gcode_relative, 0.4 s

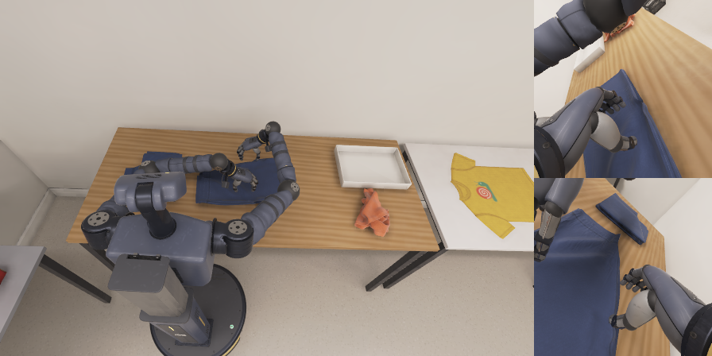R 604 -227 76, 0 0 -100, -4 100 1, 62, tips 15 8 124, 21 85 125, 4 85 125, -13 86 121, -28 88 109. L 407 -219 79, 0 0 -100, -19 98 0, 62, tips 15 -8 124, 21 -85 125, 4 -85 125, -12 -86 122, -28 -88 109. Base. Camera -320 -282 1152, 60 -3 -80, 4 -100 7

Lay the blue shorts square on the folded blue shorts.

T1 G91 G1 X1.0 Y3.6 Z-25.7 A-0.4 B-0.3 C3.4 S62.6
T2 G91 G1 X-4.1 Y-19.8 Z-26.3 A0.0 B0.0 C-4.0 S62.3
